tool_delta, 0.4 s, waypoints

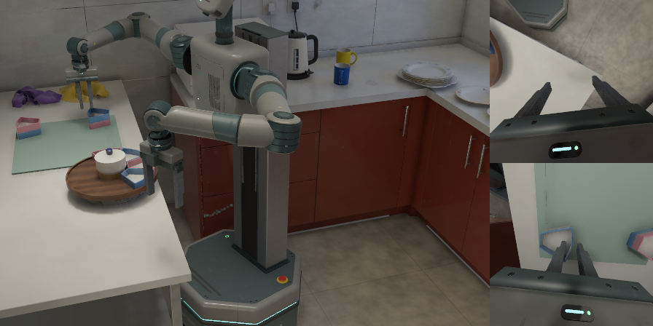R -679 1001 2361, 1 100 -1, -98 1 -21, 28. L -237 924 1494, 0 100 0, 79 0 -61, 104. Base. Camera 1104, 0 48 88, 100 0 0

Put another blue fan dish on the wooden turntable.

R487502512499499506500 L500500501500500500500 B500500500
